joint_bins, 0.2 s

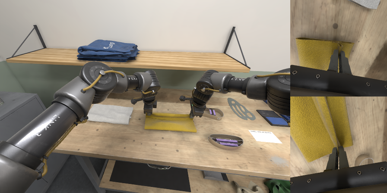R joints 103 18 -122 70 -59 9 -123, 693 -223 206, 25 0 -97, 97 -3 25, 5. L joints 102 -8 -128 54 -56 19 67, 692 38 204, 25 -2 -97, 97 -2 25, 5. Torso joints 745. Base. Head 6 34. Camera 138 9 712, 82 8 -57, 10 -100 0

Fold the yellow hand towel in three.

128 127 128 127 128 128 128 0 128 128 128 128 128 128 128 10 128 128 128 128 128 128
